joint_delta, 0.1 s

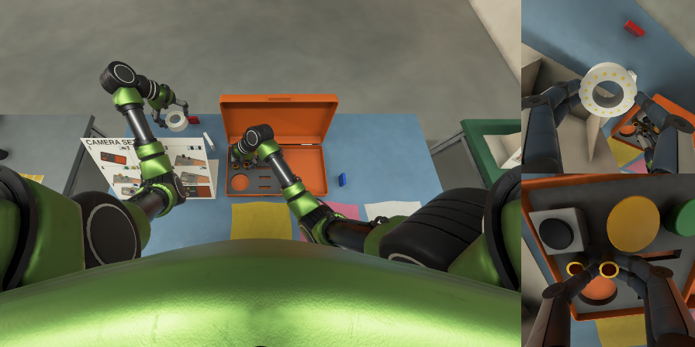R joints -32 7 94 32 -82 123, 442 65 54, -2 -5 -100, 0 -100 5, 18, tips 0 -18 145, 12 17 146, -12 16 147. L joints 22 23 98 43 -109 115, 575 340 203, 0 -1 -100, 47 -88 0, 72, tips 0 45 145, 12 -44 146, -12 -44 146. Torso joints 724. Base. Head 0 69. Camera 90 2 854, 36 0 -93, 0 -100 0

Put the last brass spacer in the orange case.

R501499499501501498485t500511497i500492497m500492497 L500500500500500500485t500482498i500515499m500515498 B500500500 E500499
